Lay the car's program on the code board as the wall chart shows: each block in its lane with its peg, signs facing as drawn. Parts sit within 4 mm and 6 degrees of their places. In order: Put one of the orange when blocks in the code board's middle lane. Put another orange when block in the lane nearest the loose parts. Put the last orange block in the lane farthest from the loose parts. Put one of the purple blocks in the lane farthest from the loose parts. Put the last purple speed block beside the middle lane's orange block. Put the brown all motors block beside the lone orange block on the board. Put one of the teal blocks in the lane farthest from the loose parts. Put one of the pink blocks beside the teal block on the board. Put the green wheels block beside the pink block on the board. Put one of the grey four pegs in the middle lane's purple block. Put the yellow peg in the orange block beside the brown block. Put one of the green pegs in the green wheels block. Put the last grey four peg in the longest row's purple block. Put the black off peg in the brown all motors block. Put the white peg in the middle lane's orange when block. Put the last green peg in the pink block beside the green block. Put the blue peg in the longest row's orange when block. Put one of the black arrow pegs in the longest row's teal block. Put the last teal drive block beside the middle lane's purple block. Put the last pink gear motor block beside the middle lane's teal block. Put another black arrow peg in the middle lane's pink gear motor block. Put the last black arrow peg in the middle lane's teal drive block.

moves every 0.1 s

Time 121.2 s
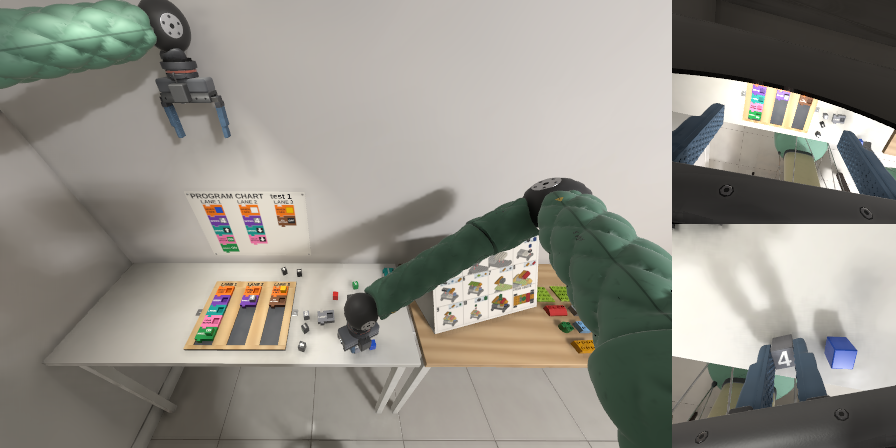C539 R518688323500600500590500544019e624570349 L415551400500600500600500501110e336515302

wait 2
R501495499
R501488499
R499480499
R497475500
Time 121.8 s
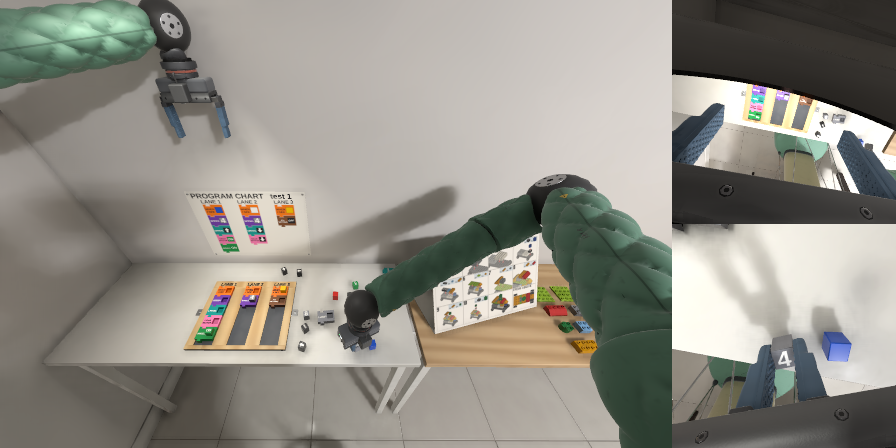C539 R518684323500600500590500544019e624568349 L415551400500600500600500501110e336515302

R488474503500501500500e492483506
R476479507499503501500e480489510
R462486513498504501500e468495515
R448492518498505501500
